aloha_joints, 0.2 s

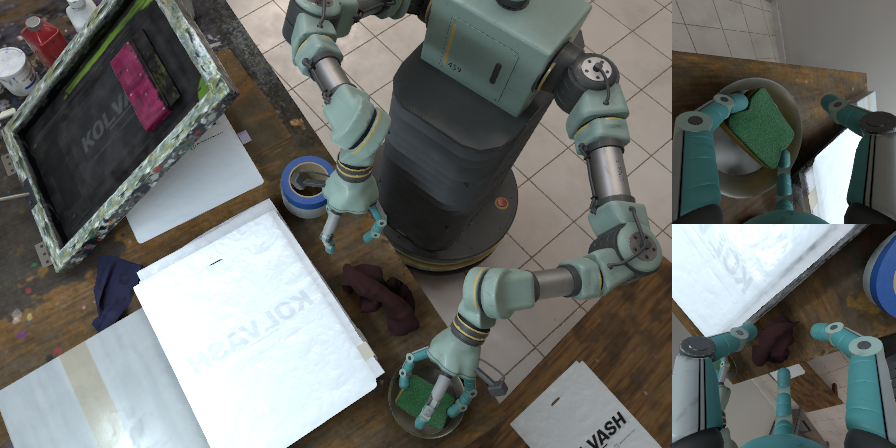R joints 114 6 -93 68 -110 99 28, 605 42 146, 31 14 -94, -94 -6 -32, 69, tips 0 -43 146, 37 21 147, -37 21 146. L joints 88 45 -76 84 -155 81 29, 735 339 65, 75 14 -64, 63 11 76, 93, tips 0 55 147, 47 -26 147, -47 -27 147. Torso joints 196. Camera 901 269 1029, -31 -26 -91, -64 77 0
[1.527, 0.778, -1.332, 1.459, -2.699, 1.414, 0.509, 0.65, 0.000, 0.055, 0.147, 0.047, -0.026, 0.147, -0.047, -0.027, 0.147, 1.991, 0.102, -1.630, 1.180, -1.922, 1.722, 0.480, 0.49, 0.000, -0.043, 0.146, 0.037, 0.021, 0.147, -0.037, 0.021, 0.146, 0.196]

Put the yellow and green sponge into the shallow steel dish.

[1.527, 0.772, -1.331, 1.452, -2.698, 1.410, 0.509, 0.63, 0.000, 0.054, 0.147, 0.045, -0.027, 0.147, -0.045, -0.027, 0.147, 1.991, 0.107, -1.630, 1.185, -1.922, 1.722, 0.480, 0.49, 0.000, -0.043, 0.146, 0.038, 0.021, 0.147, -0.038, 0.021, 0.147, 0.196]
